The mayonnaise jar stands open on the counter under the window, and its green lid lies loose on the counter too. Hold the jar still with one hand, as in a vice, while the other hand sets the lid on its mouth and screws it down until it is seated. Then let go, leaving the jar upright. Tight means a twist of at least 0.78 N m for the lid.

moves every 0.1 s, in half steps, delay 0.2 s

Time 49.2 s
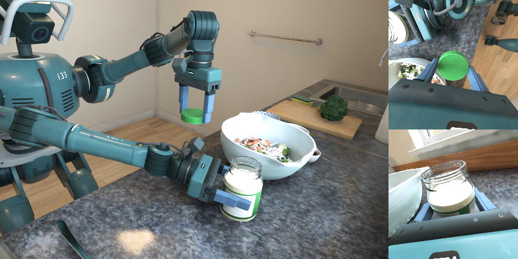C525 R538594366596516477476500403083e412574385 L503568404500600500426500567070e471537468

R458478534
R443478540
R432482554
R427486558
R429488557
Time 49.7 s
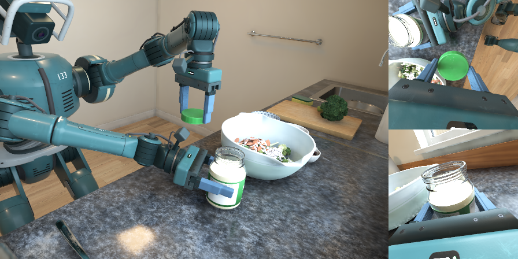C525 R526592376596516477477500403083e404561369 L504568404500600500426500567070e471537468

R429490557
R432488554
R438490549
R451496539 L492502491
R471506524 L476506471
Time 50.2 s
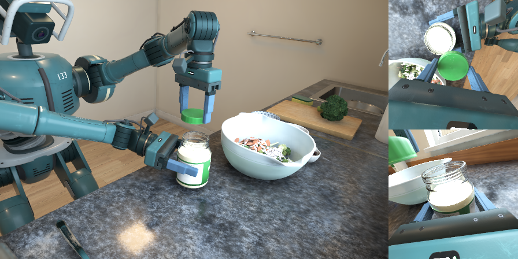C525 R509592390596516477477500403083e399556363 L503568404500600500426500567070e471537468

R485510511 L467512460
R495510502 L471522464
R498504501 L482524479
L492514491
hold
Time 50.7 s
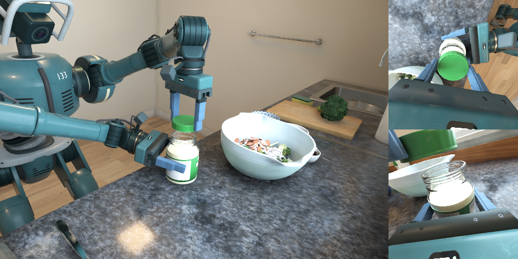C525 R503594394596516477477500403083e398556362 L498572397500600501426500567070e470538464

hold
L502506495500486500500
L502514490500470500500e496500491
L500516491500462500500e498498495
L501510497500462500500
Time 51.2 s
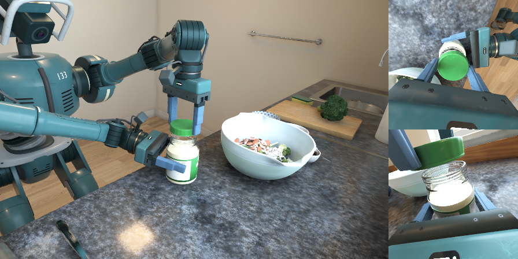C525 R503594394596516477477500403083e398556362 L497574396500600501419500559070e470539462

L502510499498462501500
L500512500498464501500
L500512500500478500500
L500512500
L500512500
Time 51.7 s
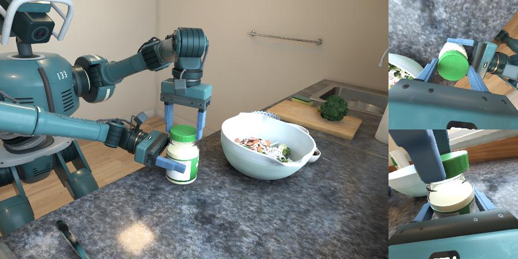C525 R503594394596516477477500403083e398556362 L497577395500600500405500532070e470540463

L500510500
L500508500
hold
hold
L500508500500528500500
L500508500500560500500
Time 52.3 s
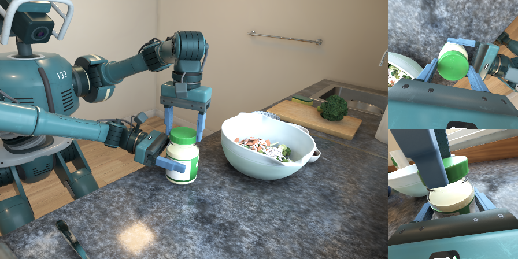C525 R503594394596515477477500403083e398556362 L497578395500600500405500531070e471540463

L500508500500590500500e504504500
L500508500502608499500e503504501
L500508500502614499500e504508500
L502508499502616499500e504510500
L502508499502616499500e504508500
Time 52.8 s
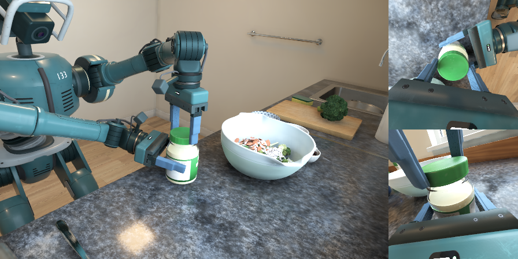C525 R503594394596515477476500403083e398556362 L497578395501600500455500589070e471542464

L500508500502616499500e504508500
L500508500502616499500e504508500
L502508499502616499500e503508501
L502508499502618499500e503508501
L502506499501616497500e503508501
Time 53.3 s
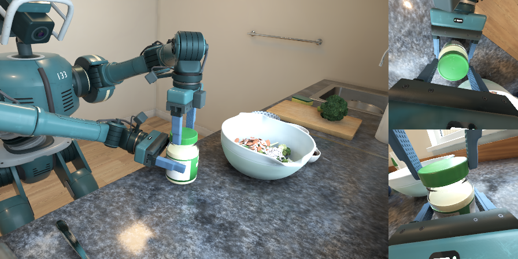C525 R503594394596515477476500403083e398556362 L497578395500600500554500584070e472543464

L500506500501616497500
L502506499501616497500
L502506499501616497500e503504501
L502506499499618498500
L501506497499616498500
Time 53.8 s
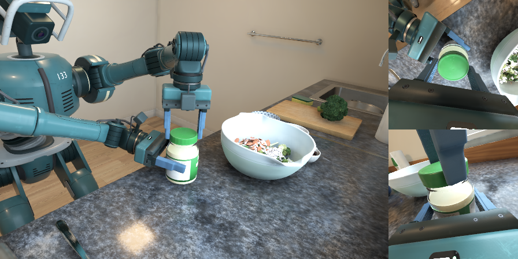C525 R503594394596515477476500403083e398556362 L497579395499600500600501495070e473545463

L501506497499616498500
L501506497499616498500e503502501
L501506497499616498500
L499506498499616498500
L499504498499614498500
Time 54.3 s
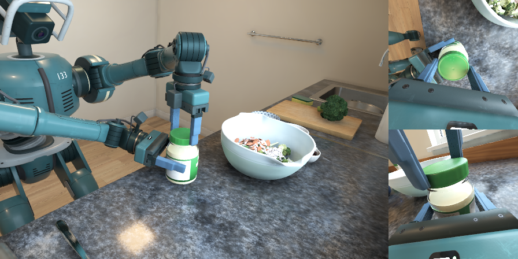C525 R503594394596515477476500403083e398556362 L497579395499600501547501412070e473546462

L499504498498600501500e503502503
L501504497498582501500
L500504500498566501500
L500504500497554499500
L502504499497534499500
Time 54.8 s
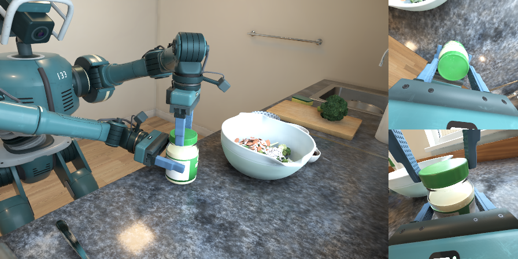C525 R503594394595515474473500404082e399556363 L497579395499600501471501404070e473547462

R500504500501494502490
R500504500501494502490
R500504500500494500490
hold
hold
L503504497498524501500
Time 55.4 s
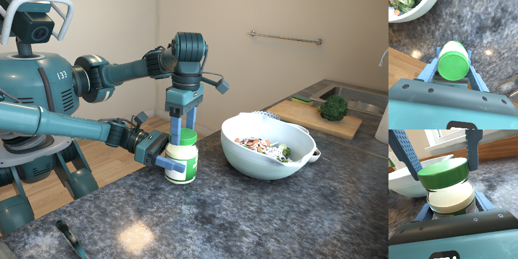C525 R503594394595515474474501403081e399556363 L497579396500600501461501408070e473547462

L503504497498536501500
L504504498498532501500
hold
L504504498498514501500
hold
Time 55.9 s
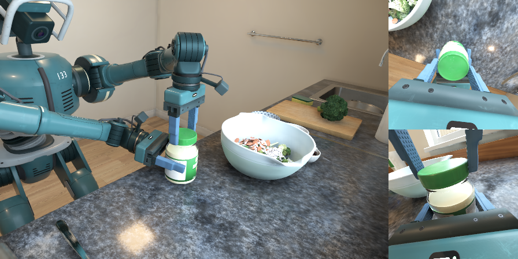C525 R503594394595516473473500404081e399556363 L497579395500600501450501413070e473547462

hold
R499504503 L502504499497512499512
hold
hold
hold
L500494500500502500528
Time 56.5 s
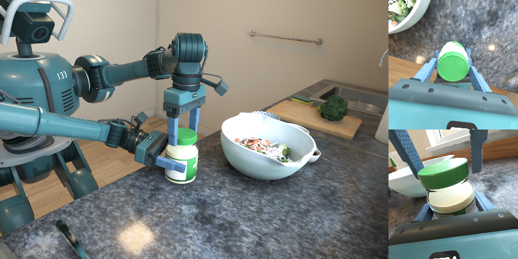C525 R503594395596515477476501403081e398556362 L497579395500600500447500415082e474547463

L499470498
R501502497 L498442501
R515490485 L490420511
R535478470 L481412521e476450500
R555476452 L473408529e473438512
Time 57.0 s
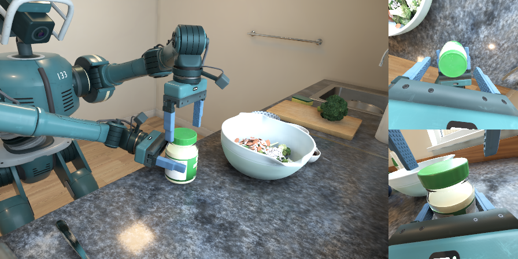C525 R504594395596515477477501403081e398556362 L497571396500600500446500416110e470542461

R566478445499500498500 L467410534e470430522
R569486439 L470418535e467432525
R571486438 L477436527e469444520
R572486440 L485464515e480468509
R569486439 Le493488503
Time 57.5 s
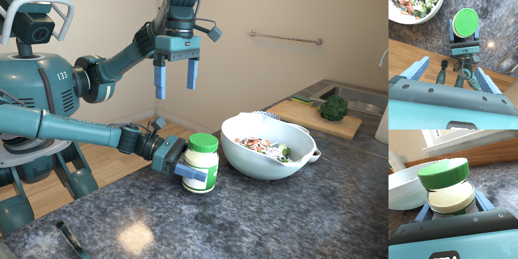C525 R518592383596517477477500403081e401559365 L491550403500600500446500416110e464528465

R564490446
R554492453 L500500500
R538496468
R520502480
R509504492
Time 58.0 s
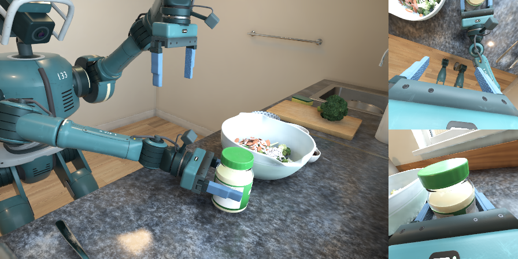C525 R535592368596517478477501403081e409568378 L489546405500600500446500416110e461524466

R502502495
R499500498
hold
hold
R500502500500500500513
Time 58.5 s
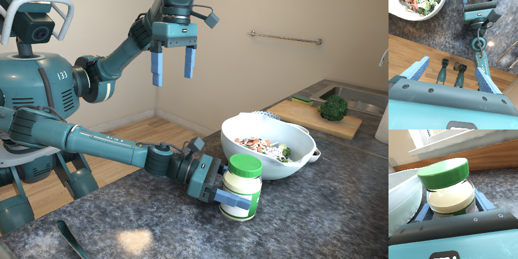C525 R538594366596516477477501403081e411574385 L489546405500600500446500416110e461524466

hold
hold
hold
R498502501498500501516
R487502501
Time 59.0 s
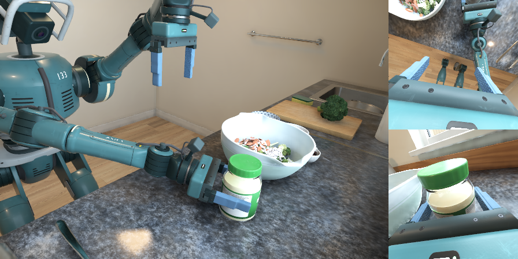C525 R538594366596515477477501403094e412574385 L489546405500600500446500416110e461524466

R472498506
R462492508
R448490512
R433488516
R421478519e445458424
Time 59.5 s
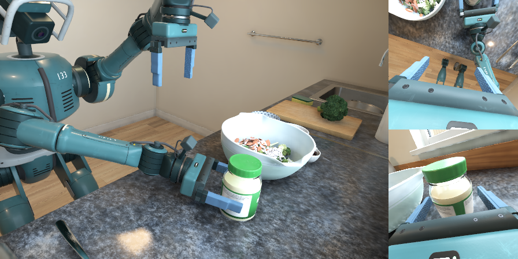C525 R532594367596515477477500403110e405567370 L489546405500600500446500416110e461524466

R419466520
R425460518
R440460513501500502500
R458466509
R480482504
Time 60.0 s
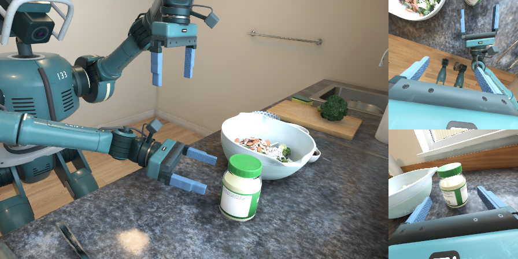C525 R512586372596515477477500403110e392555355 L489546405500600500446500416110e461524466

hold
R502502499
hold
hold
hold
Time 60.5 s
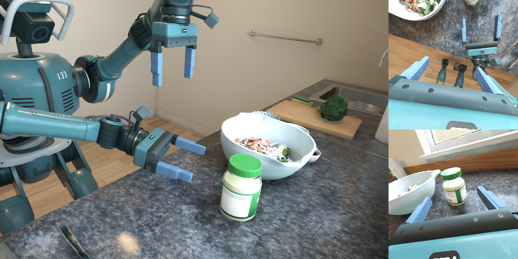C525 R508582373596516477477500403110e390553354 L489546405500600500446500416110e461524466

hold
hold
hold
hold
hold
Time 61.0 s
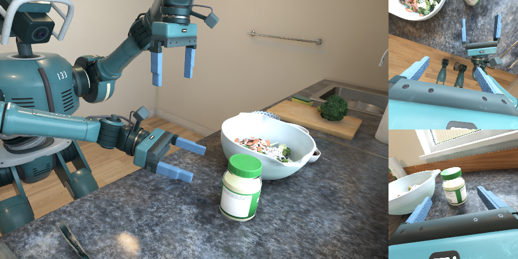C525 R508582373596516477477500403110e390553354 L489546405500600500446500416110e461524466

hold
